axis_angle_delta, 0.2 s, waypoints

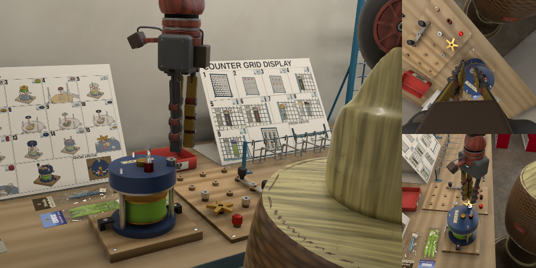R 373 -149 180, 1 0 -100, -13 99 0, 23. Camera 84 472 385, 36 -89 -28, -93 -38 2

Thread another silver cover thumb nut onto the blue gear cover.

position: -2.1 -2.8 -0.6; rotation: -0.02 0.02 1.00 26.5
